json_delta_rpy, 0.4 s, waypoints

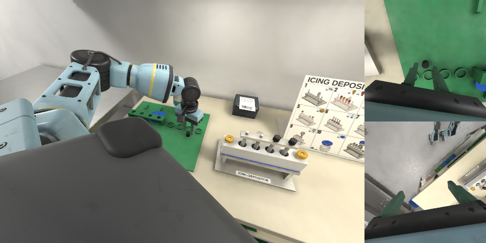R 349 -314 1304, 0 0 -100, 0 100 0, 110. L 447 393 926, 0 0 -100, -20 98 0, 35. Base. Head 48 43. Camera 114 62 1410, 49 55 -68, 75 -67 0

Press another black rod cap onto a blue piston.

{"right": {"position": {"x": -0.3, "y": -0.6, "z": 0.7}, "rotation": {"roll": -0.2, "pitch": 0.0, "yaw": 0.0}}, "left": {"position": {"x": -0.4, "y": -0.3, "z": -22.2}}, "base": {"forward": -0.1, "left": 0.0, "turn_left": 0.0}, "head": {"pan": -0.8, "tilt": 0.0}}
